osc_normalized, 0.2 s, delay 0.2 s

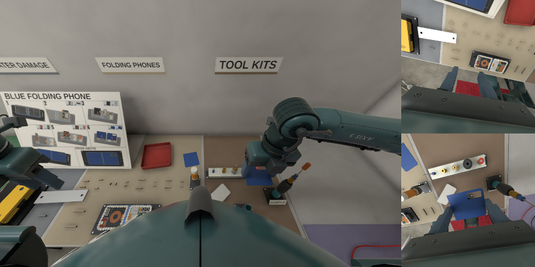R 303 -173 986, -1 1 -100, 1 -100 -1, 76. L 250 383 1031, 0 0 -100, 1 -100 0, 46. Base. Head 0 46. Camera 110 -1 1355, 69 0 -72, 0 -100 0

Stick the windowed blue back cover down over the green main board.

[0.000, 0.000, 0.000, 0.000, 0.000, 0.000, -0.20, 0.000, 0.000, 0.000, 0.000, 0.000, 0.000, 0.17, -0.017, 0.082, 0.000, 0.000, 0.000]
